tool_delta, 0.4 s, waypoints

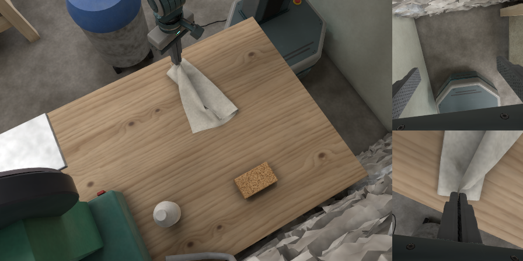R -76 711 449, 0 100 0, -68 0 -73, 2. L 737 525 369, 0 100 0, -88 0 -47, 128. Camera 765, -2 96 29, 100 2 0

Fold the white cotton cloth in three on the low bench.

R499481527500500500510 L500500500500500500500
